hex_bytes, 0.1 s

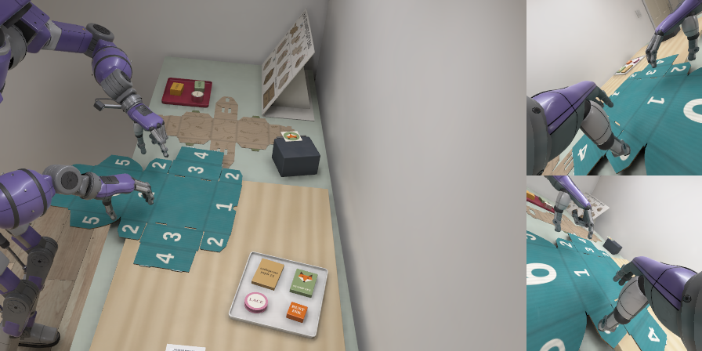R -246 965 1164, 29 94 19, 78 -34 52, 80, tips 15 -1 125, 21 94 125, 4 94 125, -12 95 122. L -219 950 1399, 27 94 -20, -76 34 56, 54, tips 15 1 124, 15 -94 125, 6 -43 74, -10 -40 66. Base. Camera 1038, 6 58 81, 99 -10 0

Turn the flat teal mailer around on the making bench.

8017FF8068008008002AA8008008008008008008008008008008008007FC8078167FF7F980D6DD800800800800800800800800800800800800800800800
